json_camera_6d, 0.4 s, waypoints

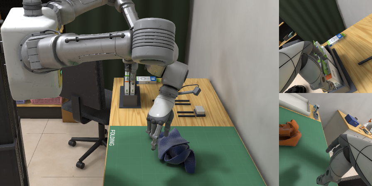R 72 157 1124, -3 91 42, -54 34 -77, 53, tips 11 4 134, 16 99 135, 7 47 80, -11 44 71. L -31 -79 1706, 3 87 50, 8 49 -87, 49, tips 11 -7 134, 16 -97 136, 7 -47 73, -11 -44 65. Base. Camera 1636, 2 -90 -43
{"right": {"position": [0.072, 0.157, 1.124], "rotation": [0.843, 0.250, -0.476, -0.537, 0.344, -0.771], "gripper": 0.053, "thumb": [0.011, 0.004, 0.134], "index": [0.016, 0.099, 0.135], "middle": [0.007, 0.047, 0.080], "ring": [-0.011, 0.044, 0.071]}, "left": {"position": [-0.031, -0.079, 1.706], "rotation": [0.996, -0.065, 0.056, 0.081, 0.495, -0.865], "gripper": 0.049, "thumb": [0.011, -0.007, 0.134], "index": [0.016, -0.097, 0.136], "middle": [0.007, -0.047, 0.073], "ring": [-0.011, -0.044, 0.065]}, "base": [0.000, 0.000, 0.000]}

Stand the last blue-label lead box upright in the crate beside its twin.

{"right": {"position": [0.072, 0.157, 1.124], "rotation": [0.843, 0.250, -0.476, -0.537, 0.345, -0.770], "gripper": 0.053, "thumb": [0.011, 0.004, 0.134], "index": [0.016, 0.098, 0.135], "middle": [0.007, 0.047, 0.080], "ring": [-0.011, 0.044, 0.071]}, "left": {"position": [-0.006, -0.138, 1.737], "rotation": [0.995, -0.088, 0.055, 0.091, 0.487, -0.868], "gripper": 0.056, "thumb": [0.011, -0.003, 0.134], "index": [0.016, -0.100, 0.136], "middle": [0.007, -0.047, 0.080], "ring": [-0.011, -0.043, 0.071]}, "base": [0.000, 0.000, 0.000]}
